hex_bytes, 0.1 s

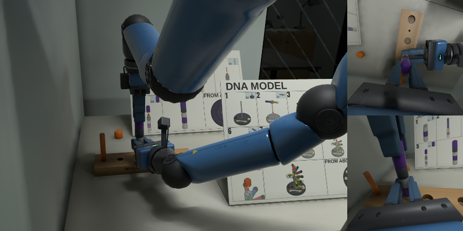R -85 399 817, -46 14 88, 89 0 46, 20. L -86 314 818, 0 100 0, 19 0 -98, 24. Base. Camera 469, 1 36 93, 100 -2 0

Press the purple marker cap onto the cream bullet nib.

8008008008008008008C48008008008008008008EE800800800
